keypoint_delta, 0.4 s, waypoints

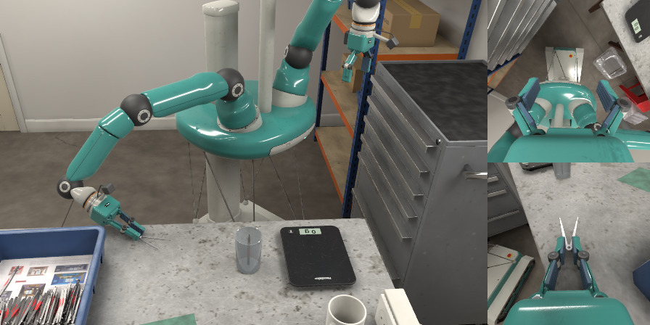R -294 853 962, 84 42 -35, -39 0 -92, 12. L 335 504 1259, 0 100 0, -67 0 -75, 96. Camera 870, 0 54 84, 100 -1 0

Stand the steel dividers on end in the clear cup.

R581362466442581520455579540 L499500500
